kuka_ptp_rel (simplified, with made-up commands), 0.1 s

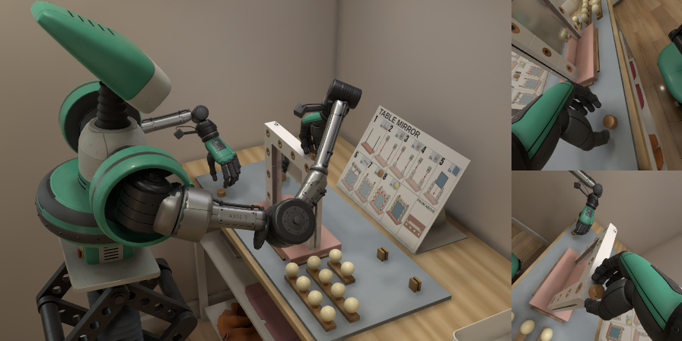R joints 72 17 -36 81 81 -100 -38, 517 -25 325, 0 0 -100, 0 100 0, 34, tips 15 22 124, 21 71 125, 4 71 125, -13 72 121, -28 74 110. L joints 1 55 6 98 89 -80 -69, 406 367 67, 0 1 -100, -34 94 0, 42, tips 15 -18 125, 21 -75 125, 4 -76 125, -13 -76 122, -27 -78 109. Torso joints 265. Base. Camera -148 -1183 1026, 35 80 -49, 91 -41 -2

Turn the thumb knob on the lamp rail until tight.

R: PTP_REL {A1 0.22, A2 -0.01, A3 -0.03, A4 -0.78, A5 0.01, A6 -0.03, A7 -0.58}
L: PTP_REL {A1 0.33, A2 -0.05, A3 -0.25, A4 -0.36, A5 0.01, A6 -0.07, A7 -0.15}
L: GRIP(41.9)
